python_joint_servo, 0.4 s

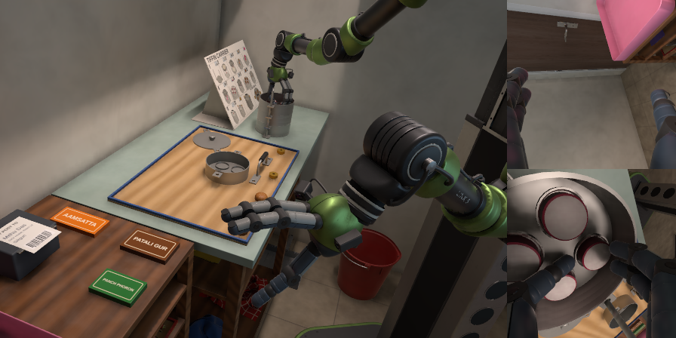R joints 78 40 45 12 -74 161, 219 -764 124, -12 45 -88, -50 74 45, 37, tips 0 -27 145, 12 27 147, -12 28 147. L joints 11 -6 129 0 -92 0, 565 316 324, 92 19 -34, -33 -6 -94, 126, tips 0 75 145, 12 -74 147, -12 -74 147. Torso joints 749. Base. Camera 672 670 663, -22 -84 -49, -97 19 12
right.servo_j([1.356, 0.690, 0.781, 0.207, -1.296, 2.808])
right.gripper.move(0.037)
right.move_thumb(0.000, -0.027, 0.145)
right.move_index(0.012, 0.027, 0.147)
right.move_middle(-0.012, 0.028, 0.147)
left.servo_j([0.197, -0.106, 2.245, -0.001, -1.609, -0.001])
left.gripper.move(0.126)
left.move_thumb(0.000, 0.075, 0.145)
left.move_index(0.012, -0.074, 0.147)
left.move_middle(-0.012, -0.074, 0.147)
torso.move(0.749)
base.move(0.000, 0.000, 0.000)

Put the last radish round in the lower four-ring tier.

right.servo_j([1.356, 0.665, 0.921, 0.202, -1.408, 2.833])
right.gripper.move(0.041)
right.move_thumb(0.000, -0.030, 0.145)
left.servo_j([0.199, -0.106, 2.245, 0.000, -1.609, -0.002])
